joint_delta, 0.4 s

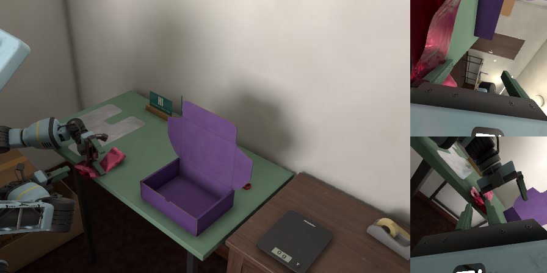R joints 88 -10 -119 94 -28 -96 -135, 420 170 23, 94 34 -6, 21 -40 89, 30. L joints 55 32 -27 89 -69 60 16, 548 114 68, 17 -97 -17, 2 -17 98, 109. Torso joints 375. Base. Camera 279 -1079 1000, 42 71 -56, 87 -48 5

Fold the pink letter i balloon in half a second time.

R401543595498390564878513 L522537472558451477600501 B500500500
